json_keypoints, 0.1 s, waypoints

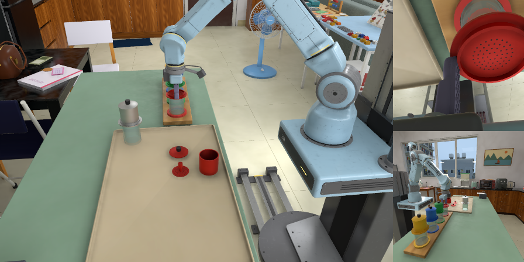R 548 -197 932, 0 0 -100, -1 -100 0, 64. Base. Camera 587 825 1428, -9 -84 -54, -99 11 0
{"arm": {"points": [548.7, -197.4, 1051.5, 549.0, -155.5, 931.6, 548.0, -239.1, 931.5]}, "base": [0.0, 0.0, 0.000]}

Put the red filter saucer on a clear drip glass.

{"arm": {"points": [547.8, -196.4, 1050.5, 549.0, -151.3, 930.2, 548.0, -243.3, 930.9]}, "base": [0.0, -0.3, 0.000]}
